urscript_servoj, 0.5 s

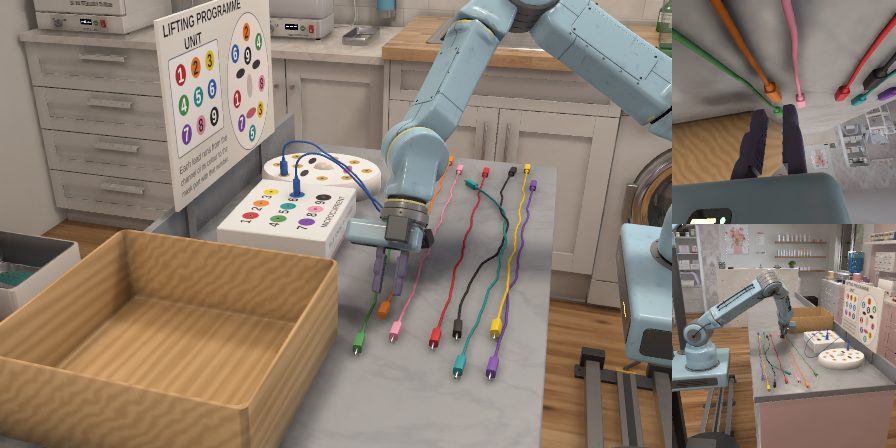R joints 12 53 52 108 -27 22 -55, 515 306 40, 1 57 -82, -100 0 0, 17. Torso joints 506. Base. Camera 342 1142 554, 26 -86 -44, -96 -29 0
servoj([0.2013, 0.9246, 0.9077, 1.8876, -0.4699, 0.3808, -0.9602])
rq_move(195)
set_torso([0.506])
set_base([0.000, 0.000, 0.0000])

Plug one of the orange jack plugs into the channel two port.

servoj([0.1787, 0.9575, 0.8753, 1.8837, -0.4769, 0.3416, -0.9520])
